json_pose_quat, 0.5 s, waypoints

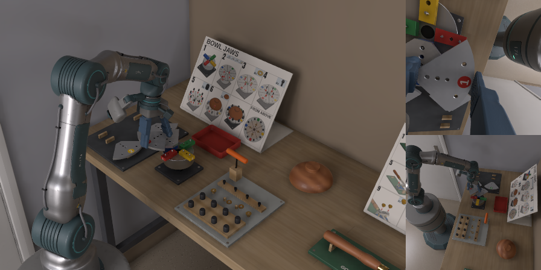R 453 -155 124, -17 14 -98, -72 66 22, 84. Base. Camera -977 -443 1202, 81 6 -59, 6 -100 -1
{"arm": {"position": [0.453, -0.155, 0.124], "rotation": [0.048, 0.400, -0.910, -0.100], "gripper": 0.084}, "base": [0.000, 0.000, 0.000]}

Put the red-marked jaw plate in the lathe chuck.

{"arm": {"position": [0.415, -0.186, 0.120], "rotation": [0.046, 0.401, -0.910, -0.095], "gripper": 0.073}}
